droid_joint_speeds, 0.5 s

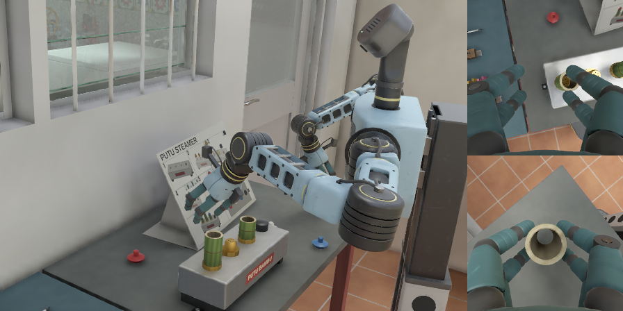R joints 63 105 -91 135 -104 93 90, 190 -427 120, -40 -23 -89, -55 84 3, 24, tips 19 -20 130, 19 21 131, -19 24 131, -19 -22 131. L joints 87 96 -80 138 -93 60 -75, 422 262 278, 49 -29 -82, -50 -86 0, 47, tips 18 32 131, 19 -32 131, -19 -32 131, -19 32 131. Torso joints 739. Base. Camera 119 1395 826, 20 -92 -33, -97 -23 7

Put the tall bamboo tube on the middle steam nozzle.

[0.21, -0.66, 0.36, -0.05, 0.42, 0.18, -0.68, 0.91, -0.001, -0.002, 0.000, 0.000, 0.000, 0.000, 0.000, -0.002, -0.002, 0.000, 0.000, 0.000, 0.00, 0.00, 0.00, 0.00, 0.00, 0.00, 0.00, 0.57, 0.000, 0.000, 0.000, 0.000, 0.000, 0.000, 0.000, 0.000, 0.000, 0.000, 0.000, 0.000, 0.000, 0.000, 0.000, 0.000]
